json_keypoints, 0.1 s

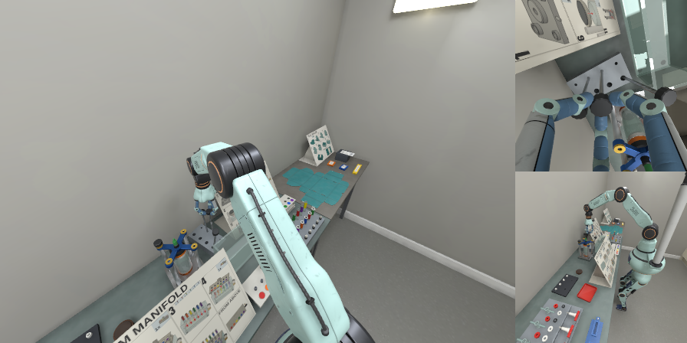R 589 -137 221, 0 0 -100, -66 75 -1, 23, tips 0 -20 146, 17 10 146, -16 9 146. Base. Camera 30 143 804, 57 -63 -53, -74 -67 0
{"arm": {"points": [588.7, -136.9, 341.0, 603.3, -153.6, 221.1, 575.1, -121.2, 220.9], "thumb": [0.0, -19.7, 146.2], "index": [17.3, 9.8, 146.4], "middle": [-16.4, 9.3, 146.4]}, "base": [0.0, 0.0, 0.000]}

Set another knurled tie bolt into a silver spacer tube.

{"arm": {"points": [589.3, -136.8, 361.7, 598.5, -147.9, 241.8, 580.0, -126.6, 241.7], "thumb": [0.0, -3.6, 138.3], "index": [-3.1, -1.5, 134.1], "middle": [4.7, -2.9, 133.5]}, "base": [0.0, 0.1, 0.000]}
